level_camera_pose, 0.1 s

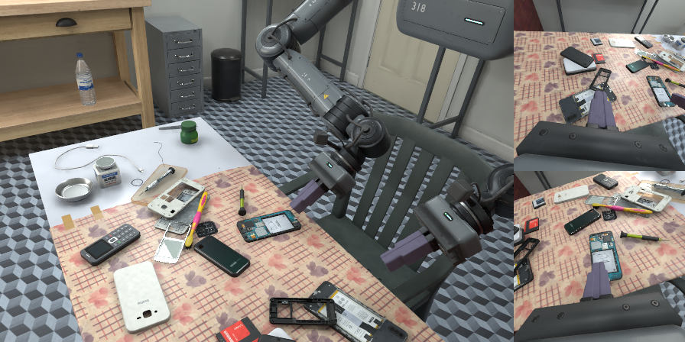R 116 527 655, -68 67 -29, -39 0 92, 0. L 240 459 440, -80 57 -18, -22 0 98, 0. Base. Camera 579, 3 56 83, 100 -5 0
R529632414432567471461500592000 L560615360420557482478500598000 B500500500

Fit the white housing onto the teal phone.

R527632414432567470459500591040
